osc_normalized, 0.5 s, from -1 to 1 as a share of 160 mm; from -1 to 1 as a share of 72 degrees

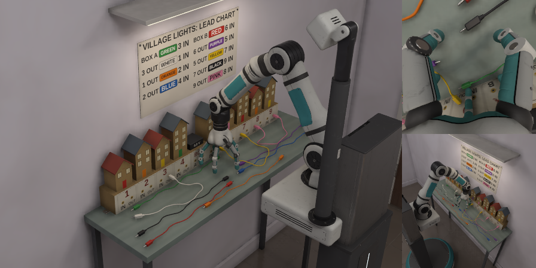R 526 0 895, -9 5 -99, 99 11 -8, 139, tips 0 -79 147, 74 -24 147, 46 63 147, -46 61 147, -74 -24 147. Base. Camera -800 1597 2229, 58 -64 -50, -74 -67 1

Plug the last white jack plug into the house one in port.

[-0.019, 0.000, -0.038, 0.000, 0.000, 0.000, -0.82, 0.000, 0.000, 0.000, 0.000, 0.000, 0.000, 0.000, 0.000, 0.000, -0.004, 0.024, -0.009, 0.000, 0.000, 0.000, 0.000, 0.000, 0.000]
